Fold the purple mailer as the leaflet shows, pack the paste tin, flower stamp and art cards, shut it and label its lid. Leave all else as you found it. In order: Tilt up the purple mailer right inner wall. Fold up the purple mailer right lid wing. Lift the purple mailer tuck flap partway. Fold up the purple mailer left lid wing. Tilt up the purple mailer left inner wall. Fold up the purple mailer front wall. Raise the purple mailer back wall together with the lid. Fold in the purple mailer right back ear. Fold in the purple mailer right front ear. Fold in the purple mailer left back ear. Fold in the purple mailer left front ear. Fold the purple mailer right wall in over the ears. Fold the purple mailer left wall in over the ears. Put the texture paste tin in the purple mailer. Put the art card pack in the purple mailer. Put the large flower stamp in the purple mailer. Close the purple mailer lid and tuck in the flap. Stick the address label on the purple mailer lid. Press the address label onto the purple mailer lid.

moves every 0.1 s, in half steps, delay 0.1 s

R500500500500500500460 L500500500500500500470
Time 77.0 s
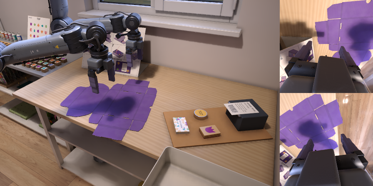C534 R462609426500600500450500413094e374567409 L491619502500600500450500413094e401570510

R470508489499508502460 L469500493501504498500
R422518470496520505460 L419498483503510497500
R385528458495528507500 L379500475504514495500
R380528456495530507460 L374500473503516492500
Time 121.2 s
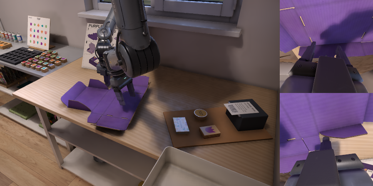C534 R450653499496600503404495529000e481536556 L483642445523597489551497586070e500554373

R500512500 L508544496494474498500
L501536498497488501500
R498506499 L500526500
L498518499e486504503
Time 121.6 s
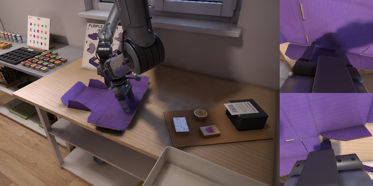C534 R450655500496600503404495528000e481537555 L486652444528596491529501596070e502554378

L498516499
L499516497
L499518497
hold
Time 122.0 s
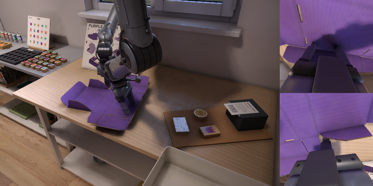C534 R450655500496600503404495528000e481537555 L485653445528596492529500596070e501554378

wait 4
R502504484502500501500
R505502468
R509502465
R511504476
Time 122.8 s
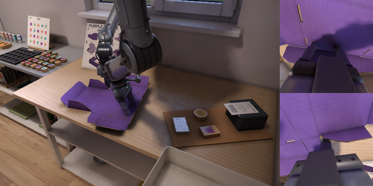C534 R451655498496600505404495528000e481538554 L485653445528596492529500596070e501554378

R513502494
R515500493497498501500
R515492493495490515500
R513482492489482530500
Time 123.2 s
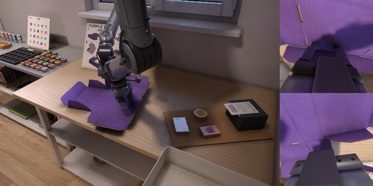C534 R452655495494600504404493528000e481538553 L485653445528596492529500596070e501554378

R514478490476478536500
R515480488466474536500
R515480488460476534500
R516480486459480530500e514480520
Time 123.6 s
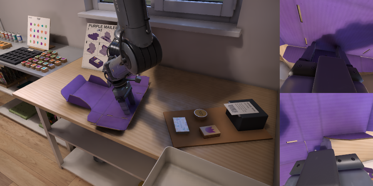C534 R452651495465592483407468516000e485531562 L485653445529595491530500596070e501554378

R516482486459480519500
R516486485462482510500
R505492498479490505500
R501498503493496502500
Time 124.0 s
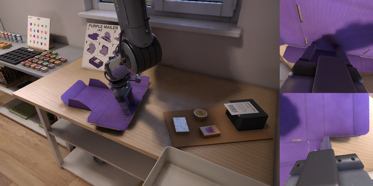C534 R455648493457579455410460515000e486529564 L485653445528596491529500596070e500554378

hold
hold
hold
hold
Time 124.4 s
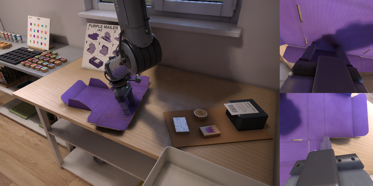C534 R455648493458578454410460515000e486529564 L485653445528596491529500596070e500554378

R497500503
R496500505
hold
hold
hold
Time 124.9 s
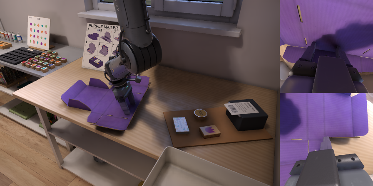C534 R455648493458578454410460515000e485528564 L485653445528596491529500596070e500554378

R496500511506510489500
R492502523513520477500
R489502526516524474500
R489502524518522473500
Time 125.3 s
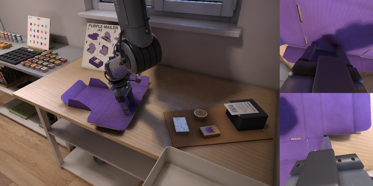C534 R454648496462585462408469522000e485527565 L485653445528596491529500596070e500554378

R484502514529518466500
R478504507542512460500
R482516504543506463500
R493528508539504467500
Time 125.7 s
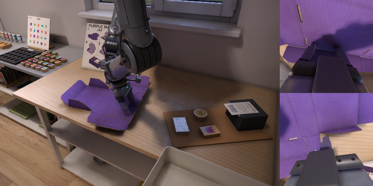C534 R450650499486599492405489528000e476530562 L485653445528596491529500596070e500554378

R502528507525504479500
R499520504
R501514504
R498512499
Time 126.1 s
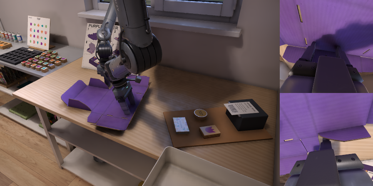C534 R450655500495600503404494528000e474535556 L485653445528596491529500596070e500554378

hold
hold
R502504482
R506504466
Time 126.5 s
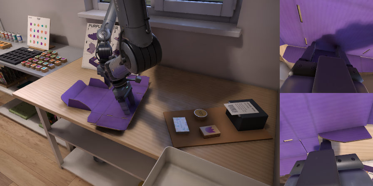C534 R450655500495600503404495528000e474535556 L485653445528596491529500596070e500554378

R509504463
R512504479
R514504490
R517500489497498501500
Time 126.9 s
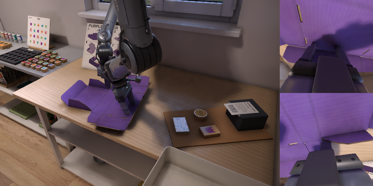C534 R451655496495600504404494529000e474537554 L485653445528596491529500596070e501554378

R517492487495490515500e499488515
R509484488489482530500
R510480489476476536500
R513480488466474536500
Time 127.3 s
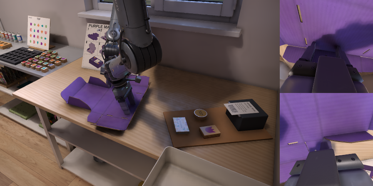C534 R452653495479598498405479522000e474534557 L485653445528595491529500596070e501554378

R515480488460476534500
R515482488459480530500
R516484486459480519500
R516486486462482512500
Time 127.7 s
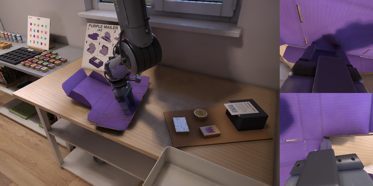C534 R453649495457583464410460516000e479529563 L485653445528595491530500596070e501554378

R515490488477488504500
R514494490491494501500
R512498491
hold
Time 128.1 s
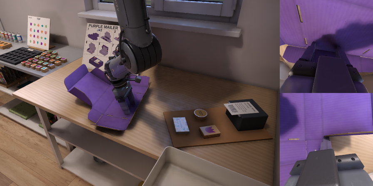C534 R453648494456578455411458516000e480529563 L485653445528596491530500596070e501554378

R512498491496500494500
R517494493492518476500
R524490492488534457500
R531486490487526448500
